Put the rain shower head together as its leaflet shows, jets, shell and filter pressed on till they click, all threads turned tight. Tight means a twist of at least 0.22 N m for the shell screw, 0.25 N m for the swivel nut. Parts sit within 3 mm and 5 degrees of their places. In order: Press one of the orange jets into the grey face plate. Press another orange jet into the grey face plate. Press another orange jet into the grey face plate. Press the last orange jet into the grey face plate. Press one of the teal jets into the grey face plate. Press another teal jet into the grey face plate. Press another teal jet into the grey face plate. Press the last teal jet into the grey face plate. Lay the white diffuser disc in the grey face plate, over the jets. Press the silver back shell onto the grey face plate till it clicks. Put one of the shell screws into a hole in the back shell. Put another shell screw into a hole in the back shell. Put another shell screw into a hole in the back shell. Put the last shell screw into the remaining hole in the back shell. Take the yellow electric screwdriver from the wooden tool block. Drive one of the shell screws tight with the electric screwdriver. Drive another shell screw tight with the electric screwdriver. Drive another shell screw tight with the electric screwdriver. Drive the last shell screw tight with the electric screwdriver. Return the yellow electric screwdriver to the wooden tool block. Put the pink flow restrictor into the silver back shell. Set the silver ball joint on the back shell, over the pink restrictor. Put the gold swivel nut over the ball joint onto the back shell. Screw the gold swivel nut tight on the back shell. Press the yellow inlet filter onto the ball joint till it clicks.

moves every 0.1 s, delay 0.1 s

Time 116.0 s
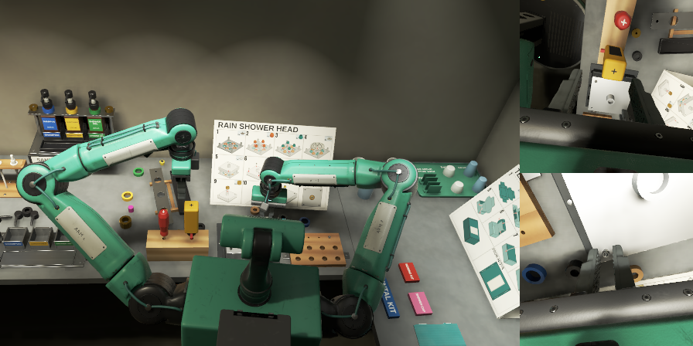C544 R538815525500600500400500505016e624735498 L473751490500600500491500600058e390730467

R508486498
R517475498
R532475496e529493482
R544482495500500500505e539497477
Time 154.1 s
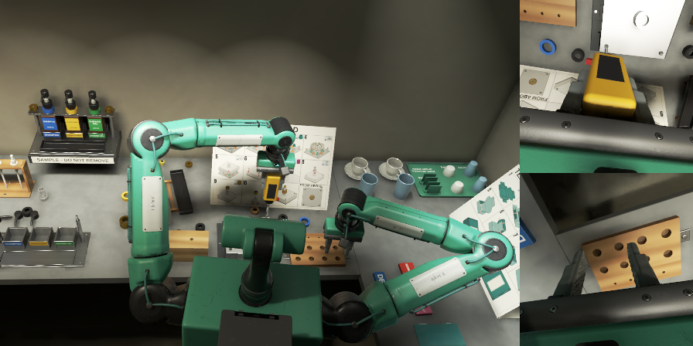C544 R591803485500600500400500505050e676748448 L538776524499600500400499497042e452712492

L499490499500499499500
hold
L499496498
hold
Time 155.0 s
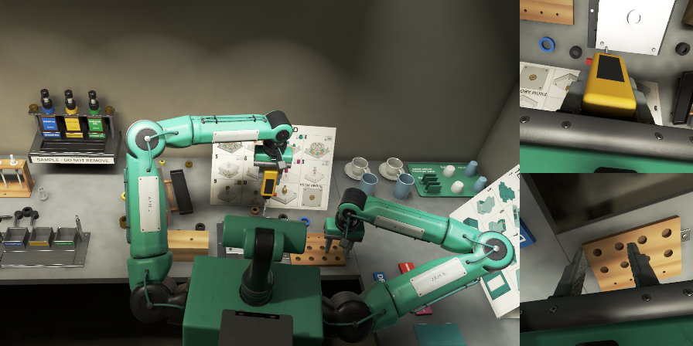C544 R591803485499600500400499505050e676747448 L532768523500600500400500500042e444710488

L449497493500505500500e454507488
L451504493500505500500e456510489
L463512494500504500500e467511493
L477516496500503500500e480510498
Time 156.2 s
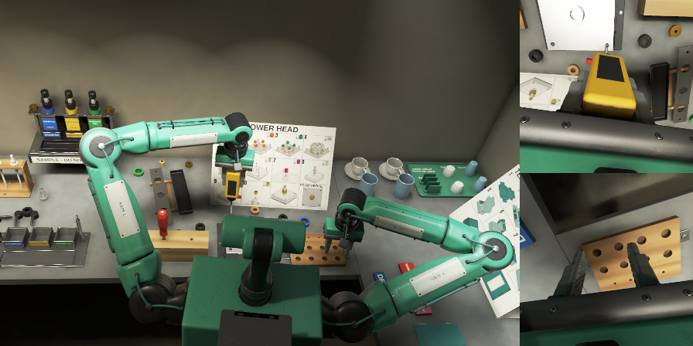C544 R591803485500600500400500505050e676748448 L508774522500600500400500508042e423715484

L499504499
L499504498
L499505498
L499507499
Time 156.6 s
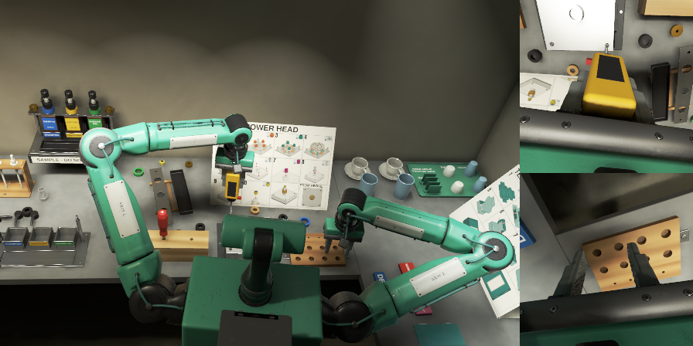C544 R591803485500600501400500505050e676747448 L508775521500600501400500508042e422716485

L499508500
L499509500
hold
hold
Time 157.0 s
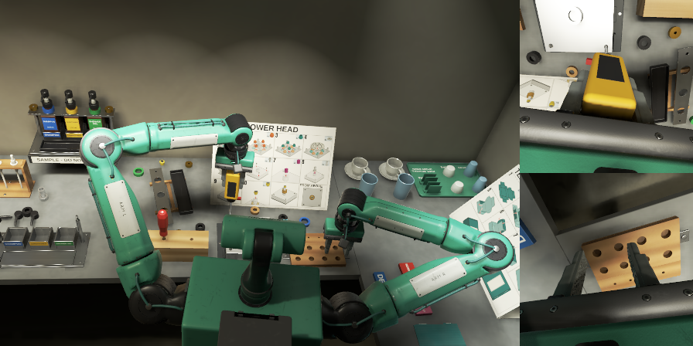C544 R591803485500600501400500505050e676747449 L508775521499600500400499508042e423716485

hold
hold
hold
hold
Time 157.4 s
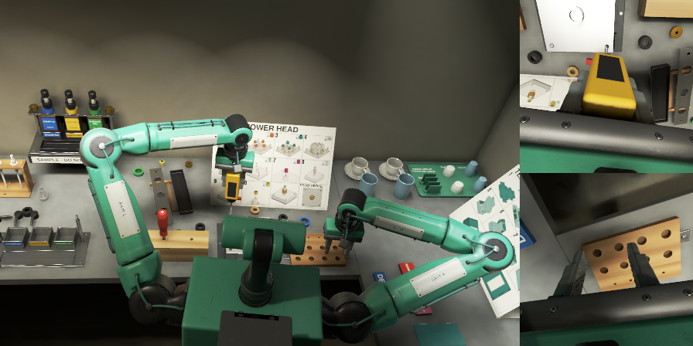C544 R591803485500600500400500505050e676748449 L508775521499600499400499508042e423716485

hold
L500508499
hold
L499508500
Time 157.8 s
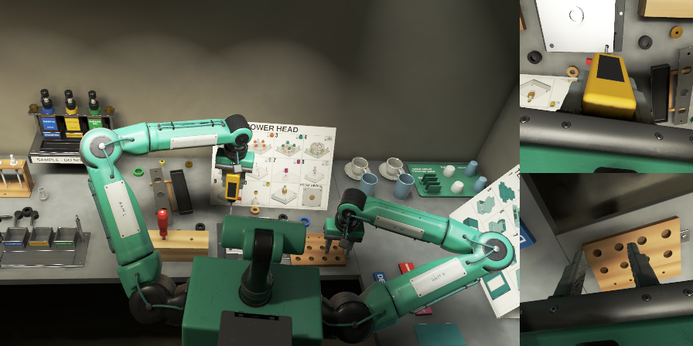C544 R591803485500600501400500505050e676748448 L508775521499600499400499508042e423716485

L500508500
L500508499
hold
hold
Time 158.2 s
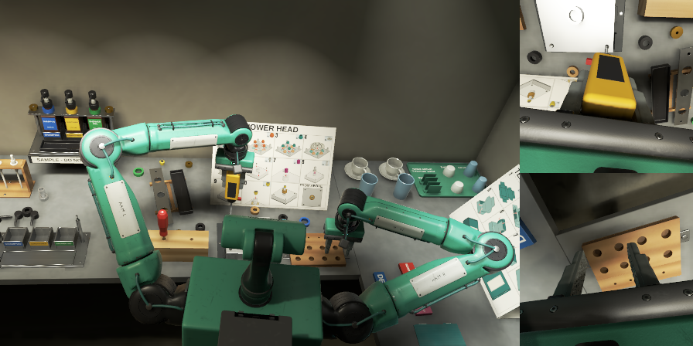C544 R591803485500600501400500505050e676748448 L508775521499600499400499508042e423716485

L500508500
hold
L499508499
hold
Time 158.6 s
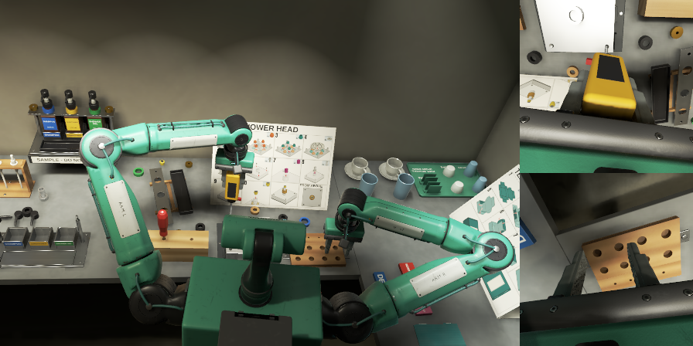C544 R591803485500600501400500505050e676748448 L508776521499600499400499508042e423716486

hold
hold
hold
hold
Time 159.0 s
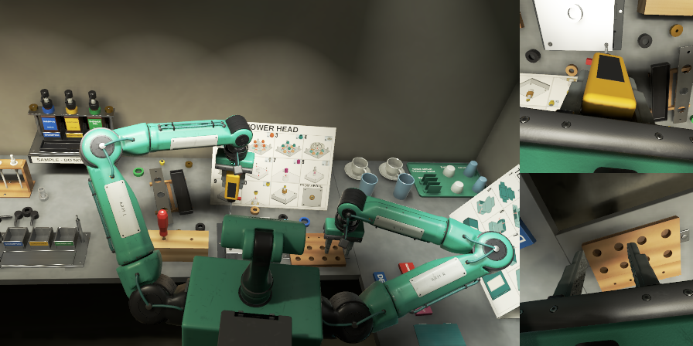C544 R591803485500600500400500505050e676748448 L508776522499600501400499508042e423716485

L500508499
hold
hold
hold
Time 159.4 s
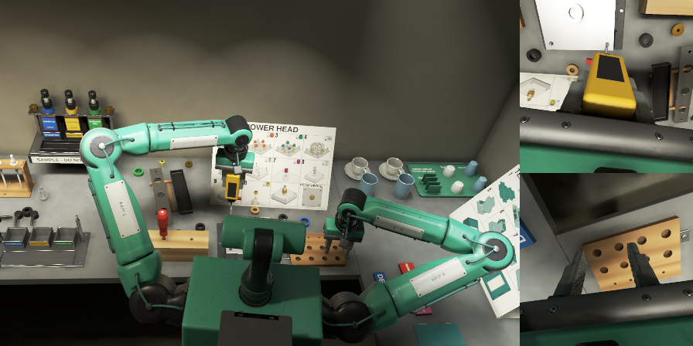C544 R591803485500600501400500505050e676747448 L508776522500600501400500508042e423716485

hold
L499509498
hold
hold
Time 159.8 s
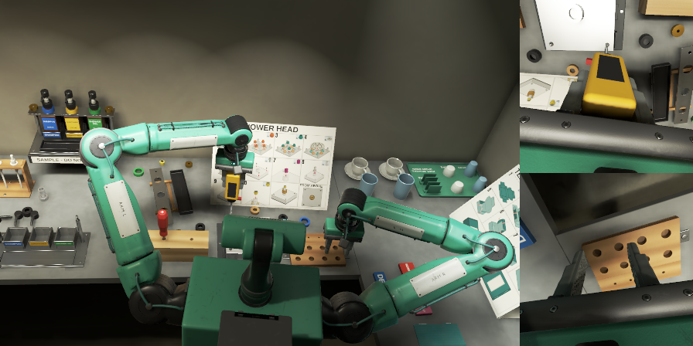C544 R591803485500600501400500505050e676747448 L508776522500600501400500508042e423716485

L499509499
hold
hold
hold
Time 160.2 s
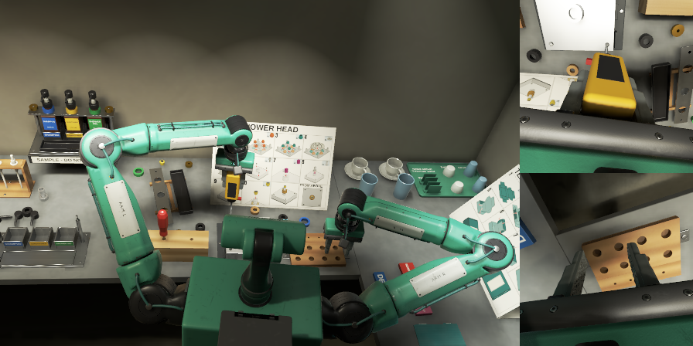C544 R591803485500600501400500505050e676748448 L508776522500600501400500508042e423716485

hold
L499508499
L499507499
hold
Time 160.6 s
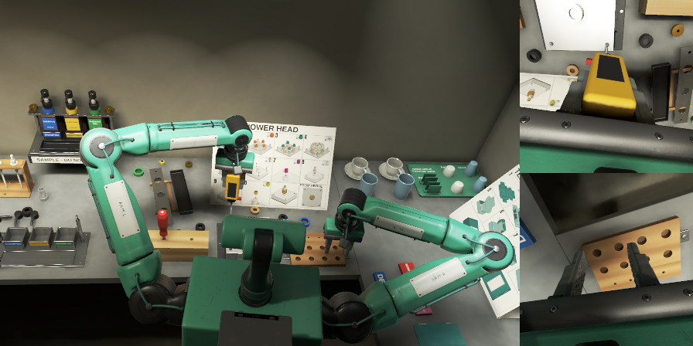C544 R591803485500600500400500505050e676748448 L508776522500600501400500508042e423716485

hold
hold
hold
hold
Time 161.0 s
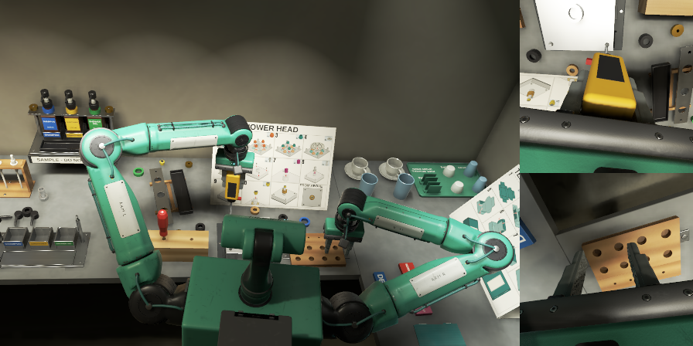C544 R591803485500600501400500505050e676747448 L508776522500600501400500508042e423716485

hold
hold
hold
hold
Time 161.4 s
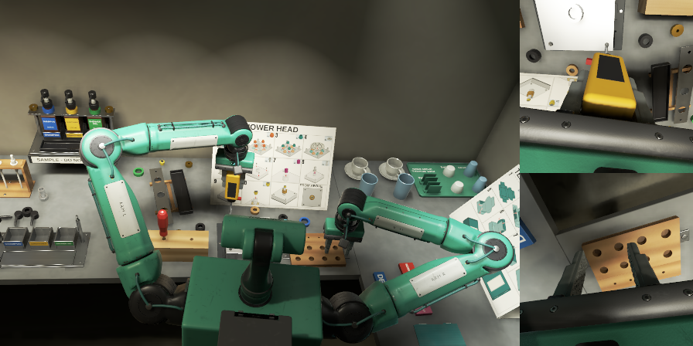C544 R591803485500600501400500505050e676747448 L508776522500600501400500508042e423716485

hold
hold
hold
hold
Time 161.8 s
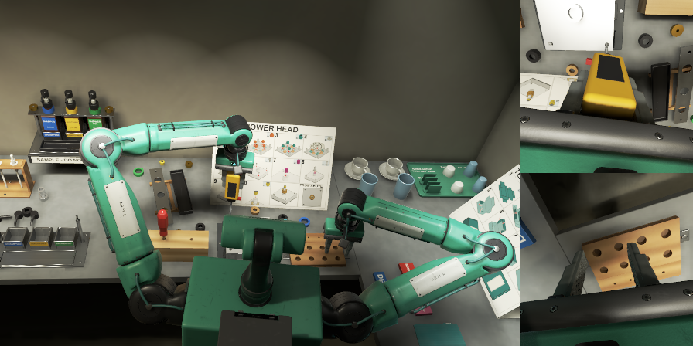C544 R591803485500600500400500505050e676747448 L508776522500600501400500508042e423716485

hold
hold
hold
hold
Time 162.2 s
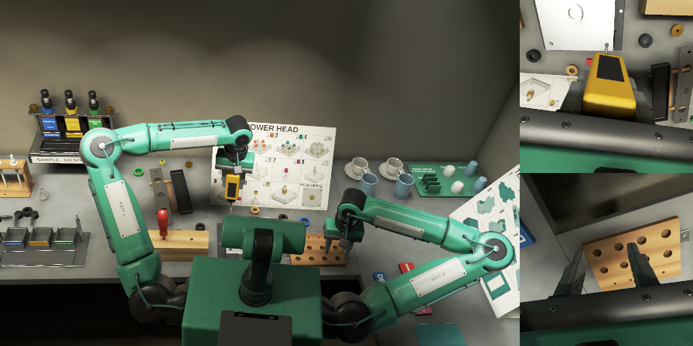C544 R591803485500600500400500505050e676747448 L508776522500600501400500508042e423716485

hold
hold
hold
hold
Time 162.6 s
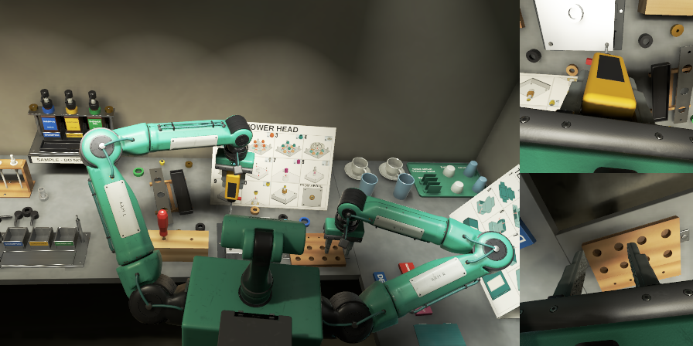C544 R591803485500600500400500505050e676747448 L508776522500600501400500508042e423716485

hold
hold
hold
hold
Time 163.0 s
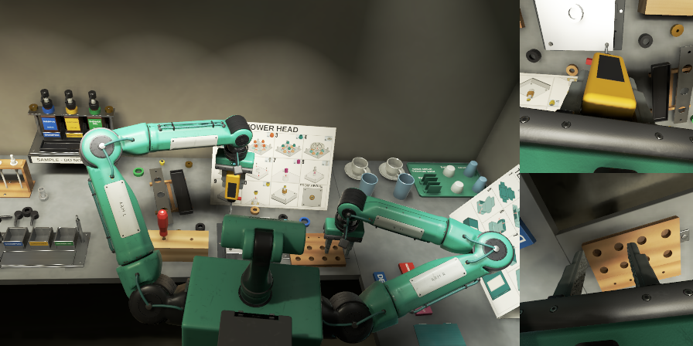C544 R591803485500600500400500505050e676747448 L508776522500600501400500508042e423716485

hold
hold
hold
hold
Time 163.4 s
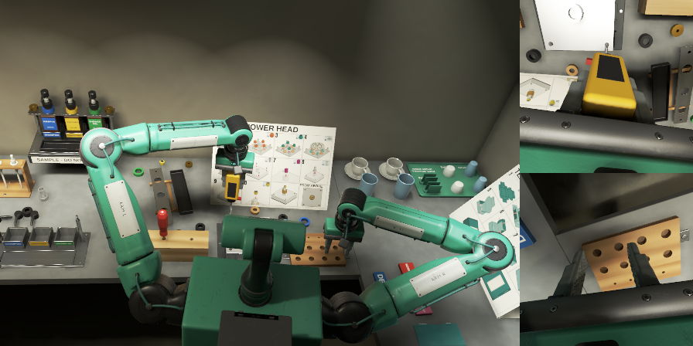C544 R591803485500600500400500505050e676747448 L508776522500600501400500508042e423716485

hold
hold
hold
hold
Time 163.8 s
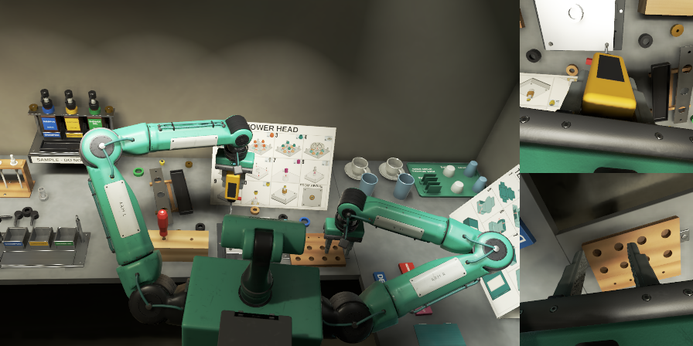C544 R591803485500600500400500505050e676747448 L508776522500600501400500508042e423716485

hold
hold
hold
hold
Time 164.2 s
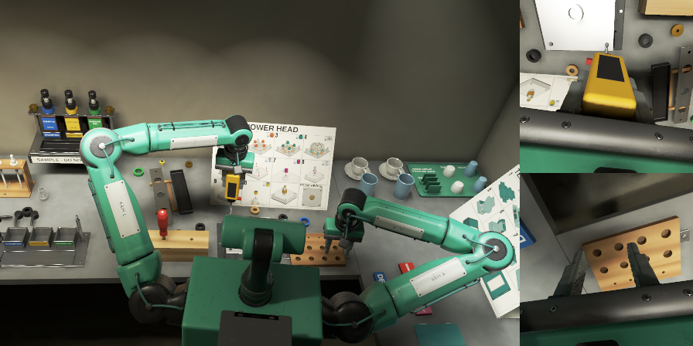C544 R591803485500600500400500505050e676747448 L508776522500600501400500508042e423716485

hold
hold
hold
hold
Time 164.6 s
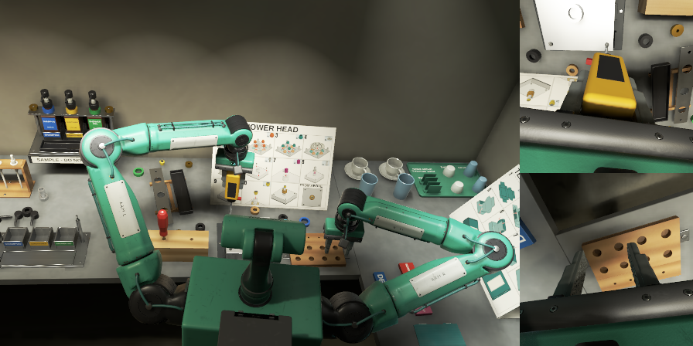C544 R591803485500600500400500505050e676747448 L508776522500600501400500508042e423716485

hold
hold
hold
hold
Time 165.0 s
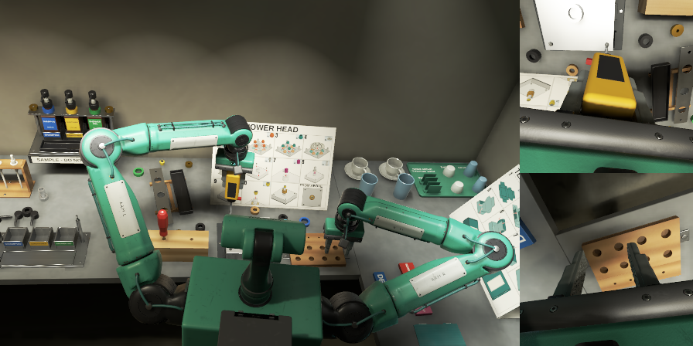C544 R591803485500600500400500505050e676747448 L508776522500600501400500508042e423716485

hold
L499506499
L499504499
L499501498
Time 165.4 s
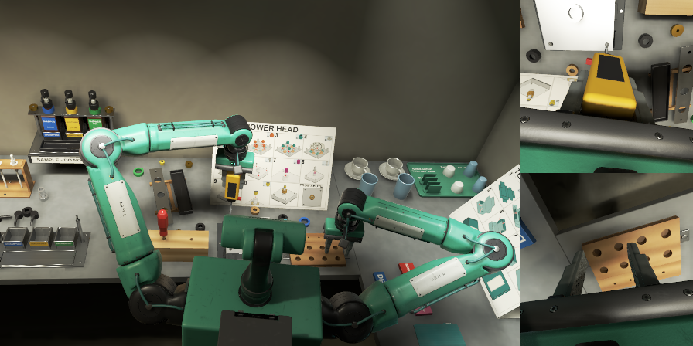C544 R591803485500600500400500505050e676748448 L508776522500600501400500508042e423716485

L499499498
L499498498
L499494498
L500490499
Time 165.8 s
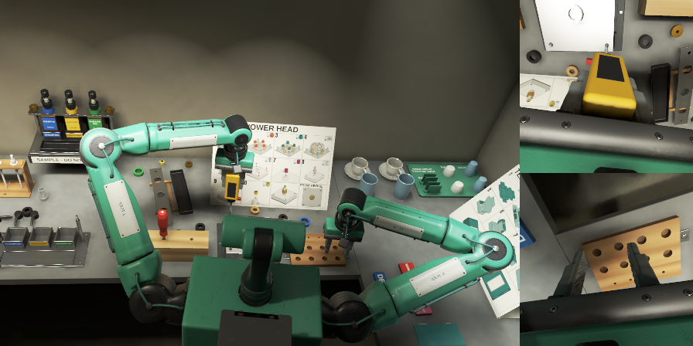C544 R591803485500600500400500505050e676748448 L508775522500600500400500508042e422716485

L500492499
hold
hold
L498501498
L498503497e501499499
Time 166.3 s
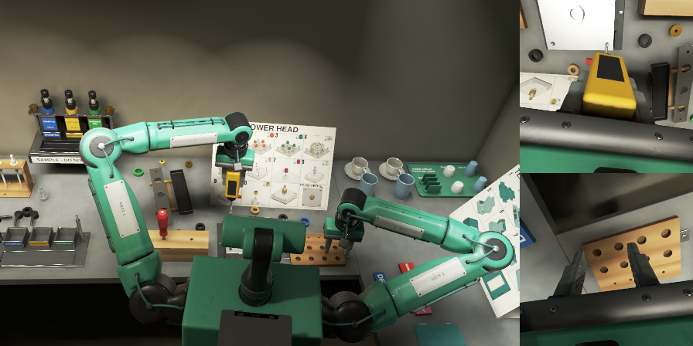C544 R591803485500600500400500505050e676747448 L508774522500600500400500508042e422716485

L498503498
L499502498
L499503499
L499503499
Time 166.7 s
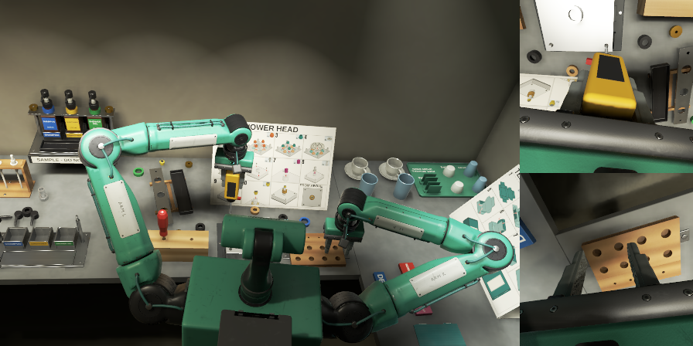C544 R591803485500600500400500505050e676748448 L508775521500600500400500508042e422716485

L499503499
L499503499
L500505499
L500506499
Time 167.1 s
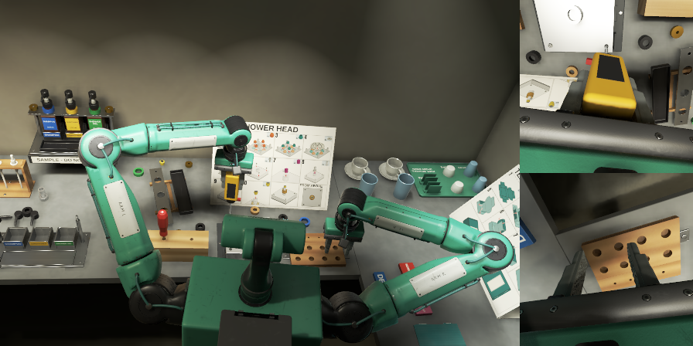C544 R591803485500600501400500505050e676748448 L507776521500600500400500508042e422716485

hold
L499507499
hold
hold
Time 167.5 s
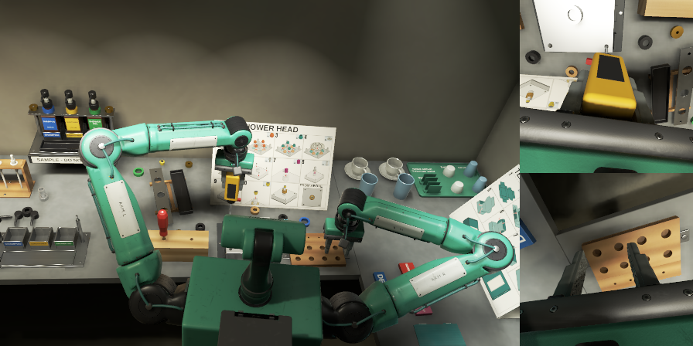C544 R591803485500600500400500505050e676748448 L508777521500600500400500508042e422716485

hold
hold
hold
hold
